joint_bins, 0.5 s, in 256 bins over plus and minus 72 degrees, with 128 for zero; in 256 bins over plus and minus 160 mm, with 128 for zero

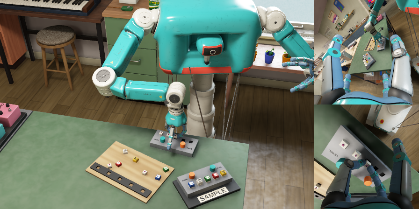R joints 54 41 -64 112 64 -92 9, 379 -149 45, 1 0 -100, 38 92 0, 9, tips 0 -12 123, 76 0 122, 0 11 123, -84 0 118. L joints 14 42 22 115 -61 88 -130, 369 284 322, 15 -97 -21, -99 -16 3, 126, tips 0 73 123, 73 0 123, 0 -73 123, -73 0 123. Torso joints 465. Base. Camera 1543 -213 1125, -79 -1 -62, 1 100 -2

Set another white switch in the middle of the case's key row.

127 128 127 127 127 129 127 0 128 128 128 128 128 128 128 128 128 128 128 128 128 128 128 128 128 128 128 255 128 128 128 128 128 128 128 128 128 128 128 128 128 128 128 128
